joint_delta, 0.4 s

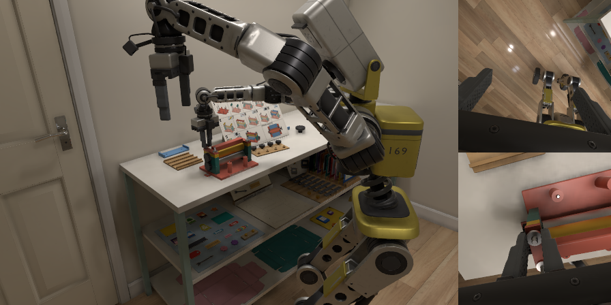R joints 92 29 -90 53 -90 91 60, 592 -250 130, 1 0 -100, -59 -81 0, 18. L joints -33 147 49 59 130 -111 16, 458 317 442, 0 0 -100, 0 -100 0, 110. Torso joints 371. Base. Camera 157 985 622, 24 -89 -38, -97 -25 -5

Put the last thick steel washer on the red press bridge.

R495499499501498495501491
